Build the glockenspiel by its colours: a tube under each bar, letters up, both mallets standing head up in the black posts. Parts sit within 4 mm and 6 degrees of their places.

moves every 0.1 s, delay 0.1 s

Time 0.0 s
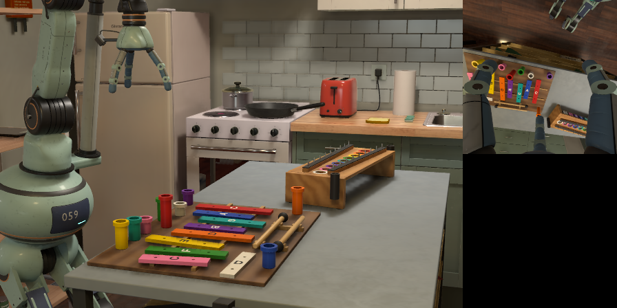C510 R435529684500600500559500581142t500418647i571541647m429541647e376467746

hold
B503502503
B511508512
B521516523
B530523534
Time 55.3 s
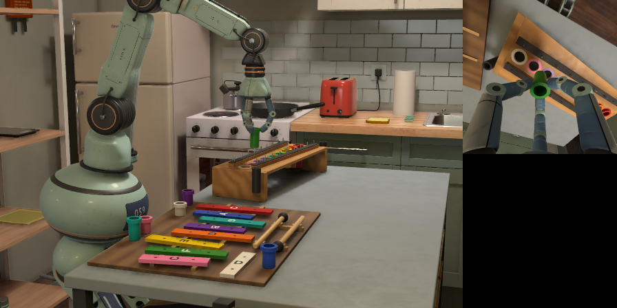C510 R515565746500600499542501591028t500479645i519511646m480512646e438470761

R532503547501499500500
R532505546501499500500
R532508546501498500500
R526511539
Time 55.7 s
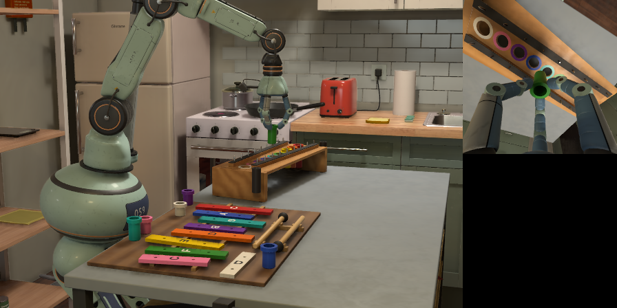C510 R529566766499600499540501592028t500479645i519511646m480512646e450476765

R518514527
R510512515
R504506506
R501501501500499499500t500506498i491496497m510494496
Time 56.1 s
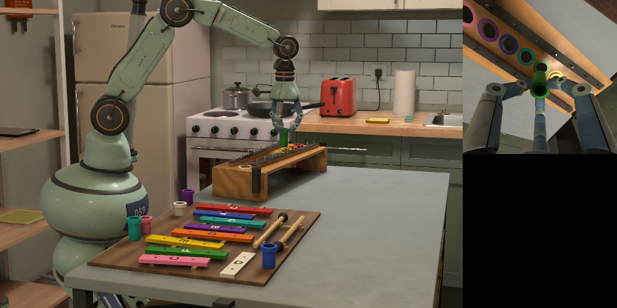C510 R537571776499600499539501592028t500479645i519511646m480512646e456480768

hold
hold
hold
R496502498501500500500
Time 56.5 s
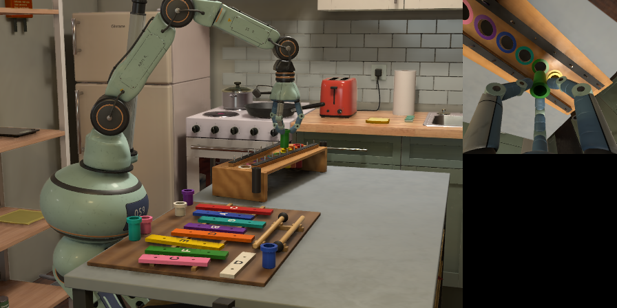C510 R537571776500600499538501592028t500478646i519511646m480511646e456480768

R492504498501499499500
R492504498
R494504499
R497507499
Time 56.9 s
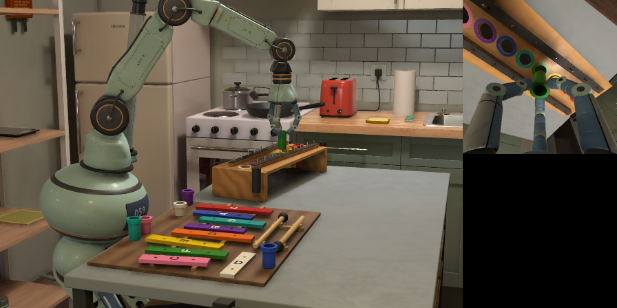C510 R534573776501600500537500593028t500478646i519511646m480511646e454478767

R499510500
R500510500
R501510500
R500512500
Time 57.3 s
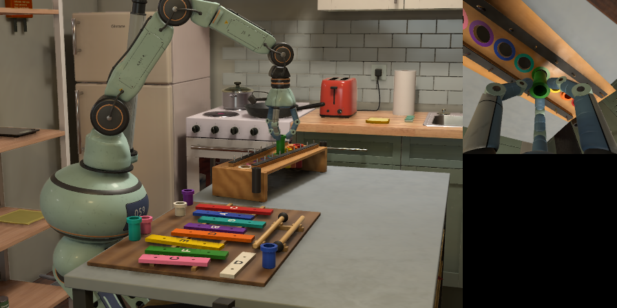C510 R533577776501600500537500593028t500478646i519511646m480511646e455479767

R499514500
R500516501
R500517501
R500515500
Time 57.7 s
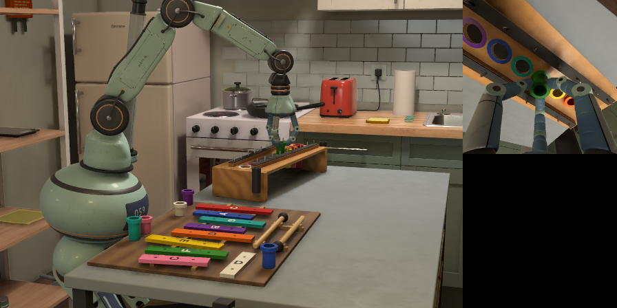C510 R533583776501600500537500593028t500478646i519511646m480511646e458481768

R499511500
R500506500
hold
hold
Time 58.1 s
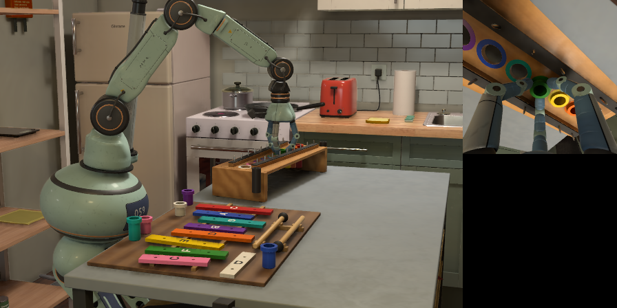C510 R533587776501600500537500593028t500478646i519511646m480511646e459481768

hold
Rt500503499i495498498m505497498
Rt500499500i499500500m501500500
Rt500498500i502501500m498501500
Rt500497500i503502500m498501500
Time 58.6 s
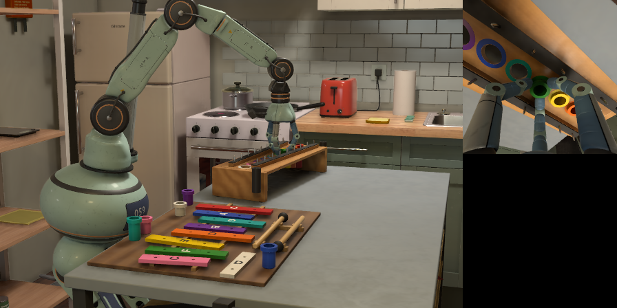C510 R533587776501600500537500593031t500477646i520511646m479512646e459481768

Ri502501500
Rm499501500
R499494500t500495500i505503500m496503500
R499483500t500495500m496503500
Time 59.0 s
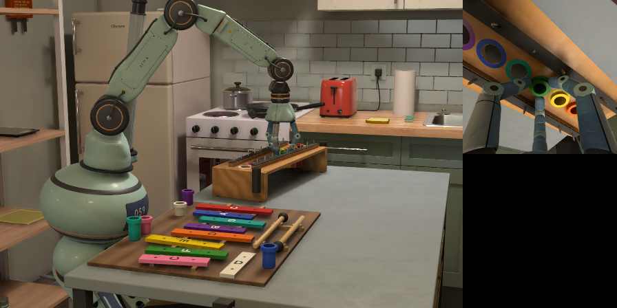C510 R533586776501600500537500593036t500474646i522513646m477513646e458481768

R495477490i505503500m496502500
R486476474t500498500
R478481461500501500500
R474487454
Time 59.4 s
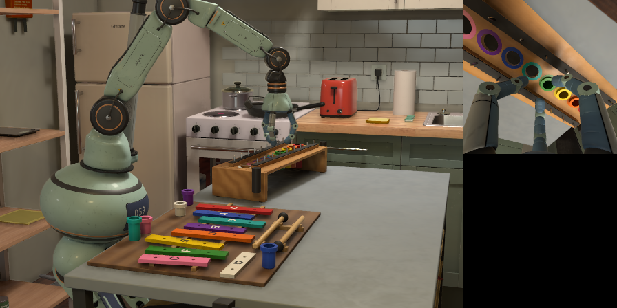C510 R528577766501600500538499593045t500470646i527515646m474515646e450476764

R474493452500501501500
R474497451
R473499452500501500500
R472500451
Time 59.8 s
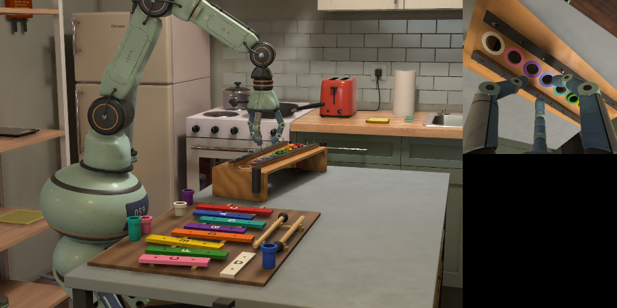C510 R516575746501600501539499592045t500470646i527515646m474515646e441472759

R473501451499501501500
R474501452499502501500
R473502451
R473503451499501500500
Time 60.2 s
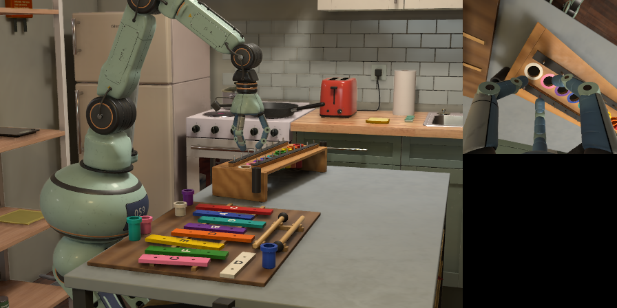C510 R504576725501600501541499591045t500470646i527515646m474515646e435470755

R473504452
R473504452499501501500
R473504451
R473504451499502500500
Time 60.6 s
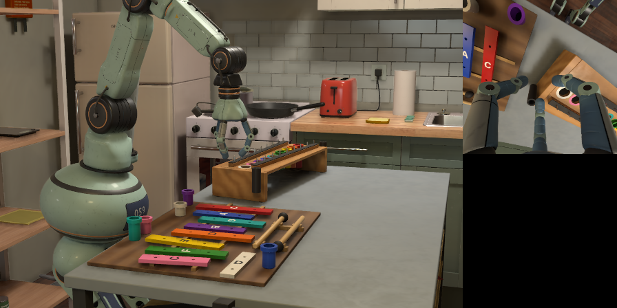C510 R492577704501600501542499591045t500470646i527515646m474515646e434471750

R473505452
R472505451
R473505452499501501500
R473506451
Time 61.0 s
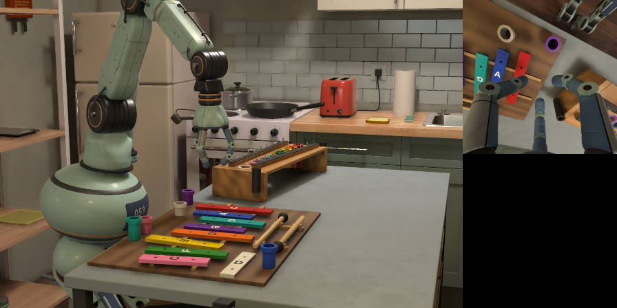C510 R480579683501600501544499590045t500470646i527515646m474515646e434473742

R473506452500501501500
R473506452500501500500
R473506452499502500500
R473507452
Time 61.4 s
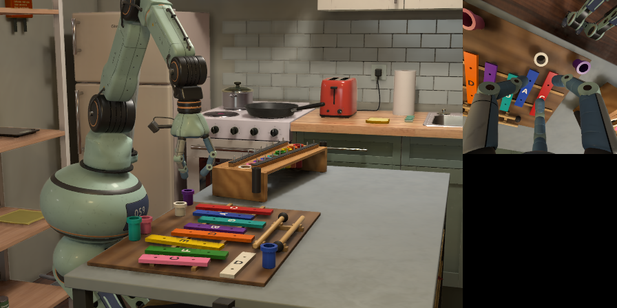C510 R468582662501600501545498589045t500470646i527515646m474515646e434478730

R473507452
R473507453499501500500
R473507452
R473507453499501500500
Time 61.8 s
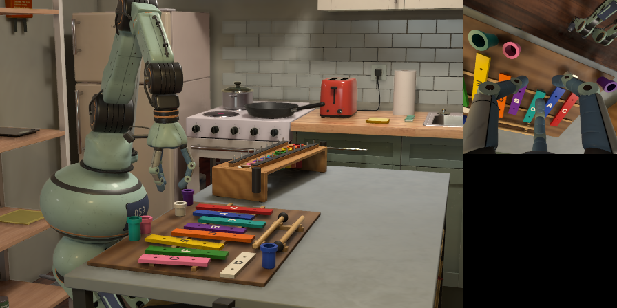C510 R456585642501600501547499588045t500470646i527515646m474515646e432485716

R473507452
R473507452499502501500
R477507459
R483506470
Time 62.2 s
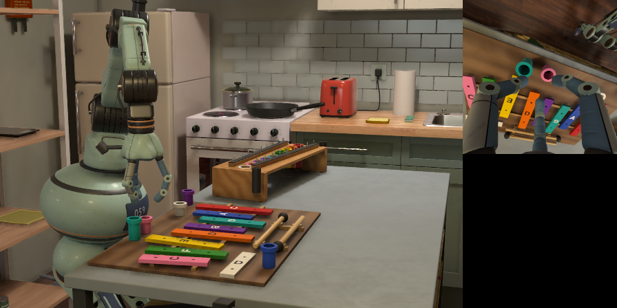C510 R445588622500600501548499587045t500470646i527515646m474515646e428496701

R489503481
R495501492
hold
hold
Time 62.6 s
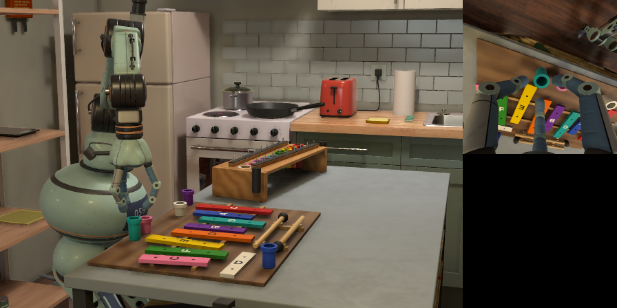C510 R441588617500600500548500587045t500470646i527515646m474515646e427500698

hold
hold
R501506502500501500500
R502511503
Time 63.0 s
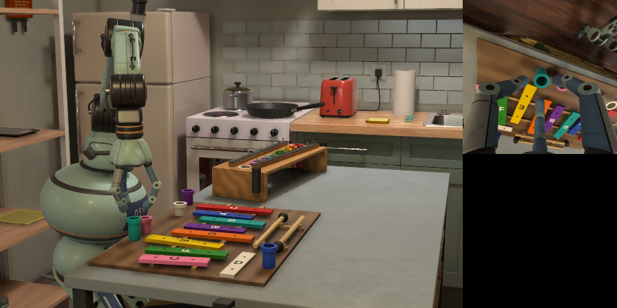C510 R442589617500600500549500587045t500470646i527515646m474515646e427500698

R502514503500501500500
R501514501
R500512500500501500500
R500511500
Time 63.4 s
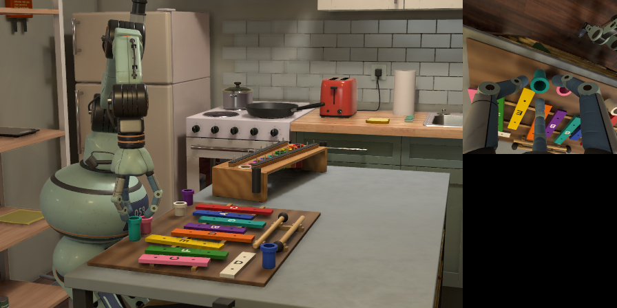C510 R442595618500600500550500587045t500470646i527515646m474515646e427501697

hold
hold
R500500500
Rt500509500i491495500m508495500
Rt500502500i496498499m504498499
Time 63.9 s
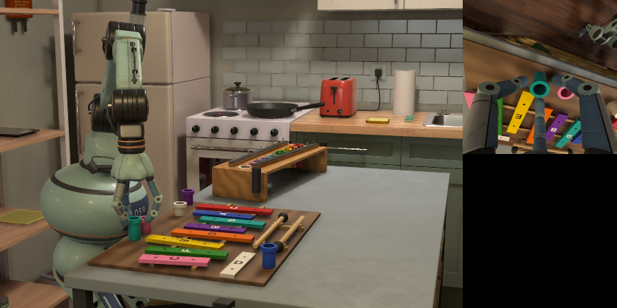C510 R442597618500600500550500586045t500470646i527515646m474515646e428502697

Rt500503500i497498500m503498500
Rt500504500i496498500m504498500
Rt500504501i497498501m503498501
Rt500504500
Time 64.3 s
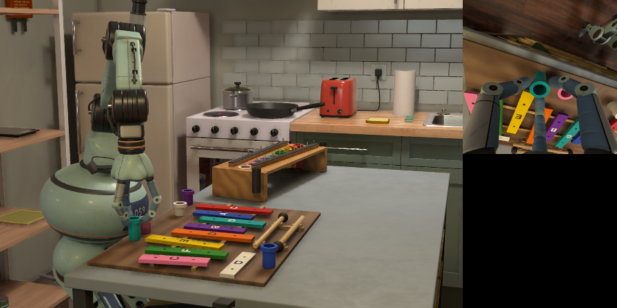C510 R442597618500600500550500586031t500477646i521512647m479512647e428502697

Rt500501499i498499499m502499499
Rt500504498i494496497m506497497
Rt500507497i490494495m510494495
hold
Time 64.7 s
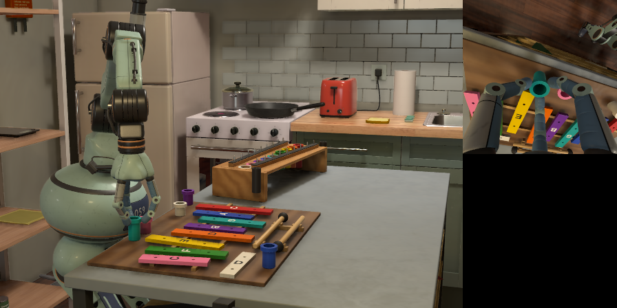C510 R442597618500600500550500586029t500477646i520511646m481511646e428502697

Rt500507497
hold
hold
R501488501
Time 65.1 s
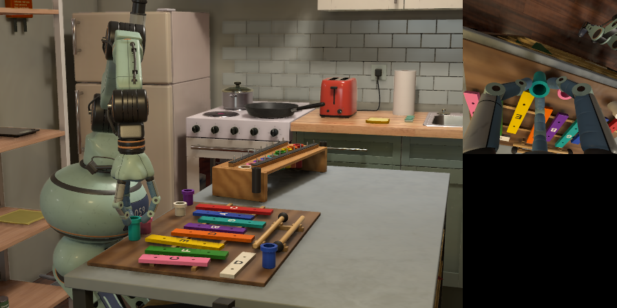C510 R442597618500600500550500586028t500478646i519511646m481511646e428502697

R502476503
R507467512
R513464523
R519467533
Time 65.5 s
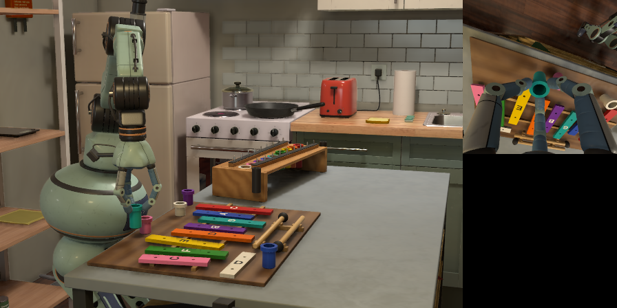C510 R444586621500600500550500586028t500478646i519511646m481511646e428494703

R523473540
R525480542
R525484543
R525488544
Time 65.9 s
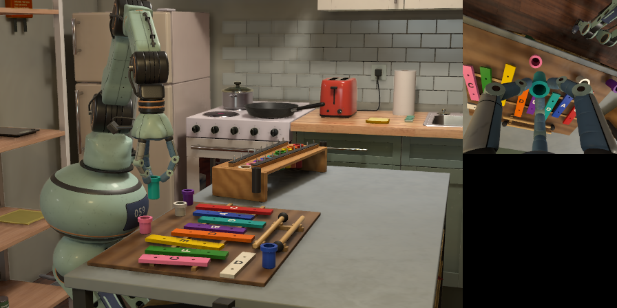C510 R454575639500600499550501586028t500478646i519511646m481511646e431483719

R526490545
R527492546
R527493546
R527494546
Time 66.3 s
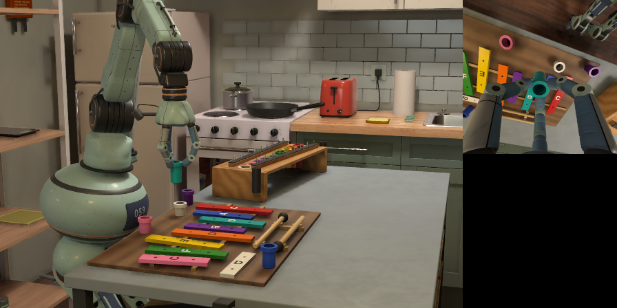C510 R466571658500600499550500586028t500478646i519511646m481511646e432475733

R526495546
R526497546
R527497546
R527498546
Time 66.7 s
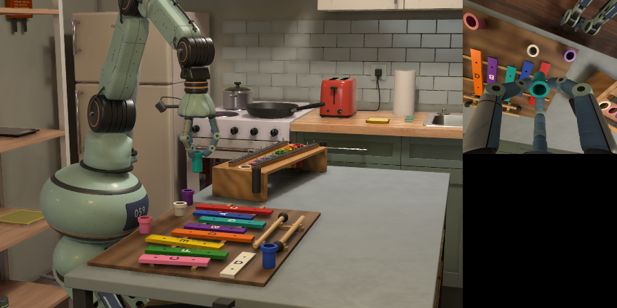C510 R477570678500600499550501586028t500478646i519511646m481511646e432471744

R526498546i492494496m508494496
R527499547
R527499546
R527500546
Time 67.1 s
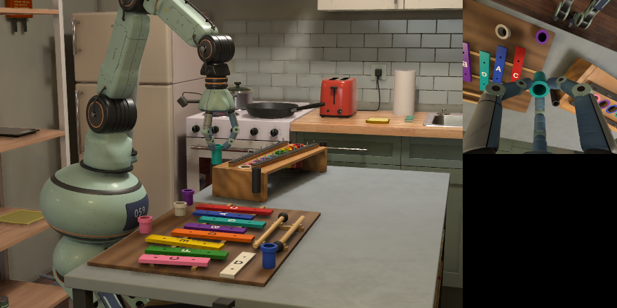C510 R489569698500600499550501586028t500477646i519511646m481511646e431469752

R526501546
R526501546
R527501546
R527501546
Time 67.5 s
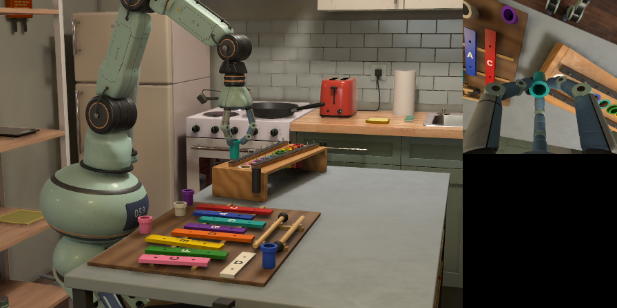C510 R501569718500600499550501586028t500477646i519511646m481510646e433469756

R527502546
R527503546
R526503546
R526503546
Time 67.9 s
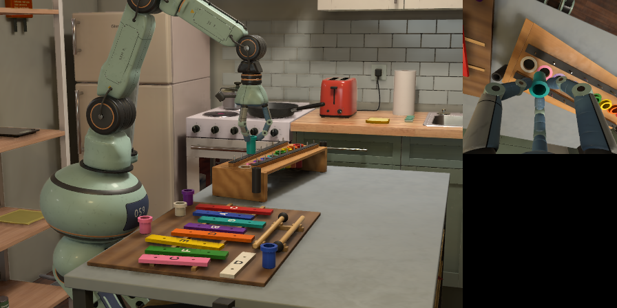C510 R513570738500600499550501586028t500477646i519510646m481510646e438471759

R526503545
R527503546
R525504545
R520504535
